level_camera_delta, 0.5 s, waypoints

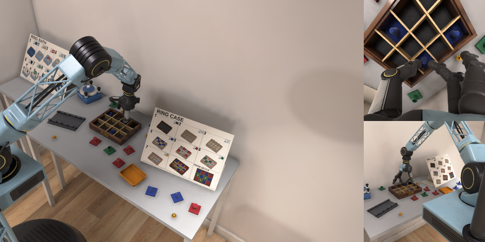R -212 1125 1285, -13 99 2, -22 -5 97, 15, tips 0 -19 176, 30 95 176, 0 19 178, -30 100 174. Camera 1987, 7 65 75, 99 -11 0

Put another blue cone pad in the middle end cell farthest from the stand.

R500467500500500500502t500498500i500529482m500500500r500523484
